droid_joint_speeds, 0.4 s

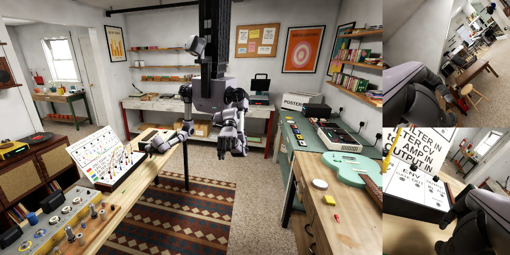R joints -4 0 93 -46 -95 94, 355 -402 876, -4 -16 -99, -11 -98 16, 9, tips 15 29 124, 22 63 126, 5 43 74, -11 40 66, -27 38 60. L joints 28 17 123 -5 -89 14, 565 393 1256, 43 21 -88, -84 -26 -48, 7, tips 15 -31 124, 22 -62 125, 5 -43 74, -11 -40 66, -27 -37 59. Torso joints 724. Base. Camera 1177 719 1678, -72 -58 -38, -62 79 -3

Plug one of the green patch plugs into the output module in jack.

[0.20, -0.06, -0.59, -0.41, -0.33, -0.48, 0.91, 0.000, 0.000, 0.000, 0.000, 0.000, 0.000, 0.000, 0.000, 0.000, 0.000, 0.000, 0.000, 0.000, 0.000, 0.000, 0.00, 0.00, 0.00, 0.00, 0.00, 0.00, 0.93, 0.000, 0.000, 0.000, 0.000, 0.000, 0.000, 0.000, 0.000, 0.000, 0.000, 0.000, 0.000, 0.000, 0.000, 0.000, 0.000, 0.000, 0.000, 0.000]
